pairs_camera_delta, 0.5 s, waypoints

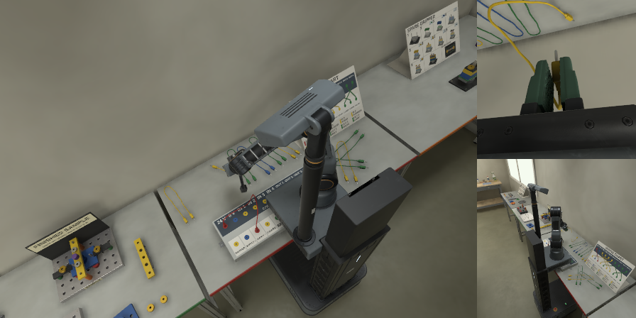R -26 38 1292, -19 10 98, -87 45 -22, 12. Base. Camera 1287, -13 -57 -81

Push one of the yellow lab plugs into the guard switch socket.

position x=+0 y=+0 z=+0 grip=-12 | base forward=-53 left=+0 turn_left=+0.0
